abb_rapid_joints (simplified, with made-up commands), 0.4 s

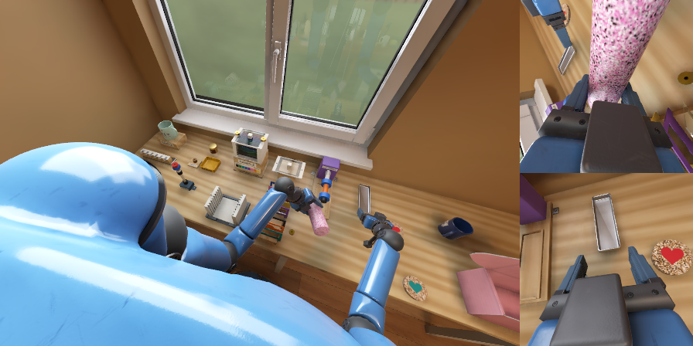R joints 9 7 87 18 -47 -23, 642 -252 73, 76 11 -65, 14 -99 0, 78. L joints -13 5 104 32 -80 -123, 514 -7 128, 29 -60 -74, -55 53 -64, 59. Torso joints 684. Base. Camera 95 36 842, 53 29 -79, 48 -88 0
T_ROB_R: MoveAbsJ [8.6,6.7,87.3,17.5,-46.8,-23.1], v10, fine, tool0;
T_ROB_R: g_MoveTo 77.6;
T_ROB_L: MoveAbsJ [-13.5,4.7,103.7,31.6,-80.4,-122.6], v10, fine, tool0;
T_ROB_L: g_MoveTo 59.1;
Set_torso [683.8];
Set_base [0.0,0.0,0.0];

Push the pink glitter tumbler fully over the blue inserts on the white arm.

T_ROB_R: MoveAbsJ [8.6,6.6,87.5,17.5,-46.8,-23.1], v10, fine, tool0;
T_ROB_L: MoveAbsJ [-21.8,10.3,95.5,19.6,-79.1,-142.2], v150, fine, tool0;
T_ROB_L: g_MoveTo 49.1;
Set_base [-0.1,0.0,0.0];
